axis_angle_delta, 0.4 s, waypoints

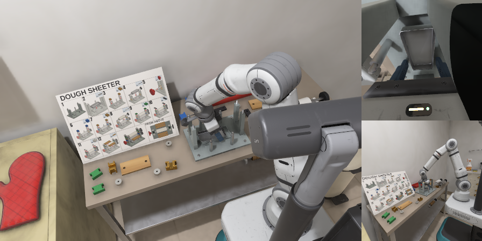R 436 111 797, 0 -34 -94, 100 0 0, 68. Base. Camera -227 367 1697, 65 -11 -75, -28 -95 -10

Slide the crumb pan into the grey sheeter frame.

position: -0.1 3.9 1.0; rotation: 1.00 0.02 0.00 24.3
